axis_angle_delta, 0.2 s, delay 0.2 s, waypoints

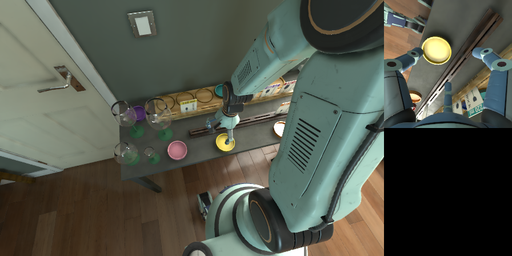R 307 -13 102, 0 1 -100, 100 0 0, 105, tips 0 -61 146, 52 30 146, -52 30 146. Base. Head -14 62. Camera 34 195 717, 45 -11 -88, -24 -97 0

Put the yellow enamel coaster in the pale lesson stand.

position: -3.0 -1.8 -4.0; rotation: -0.28 0.96 -0.01 0.9; gripper: 10.5; thumb: 0.0 0.0 0.0; index: 0.0 0.0 0.0; middle: 0.0 0.0 0.0
base: 0.0 0.0 0.0
head: 0.1 0.0
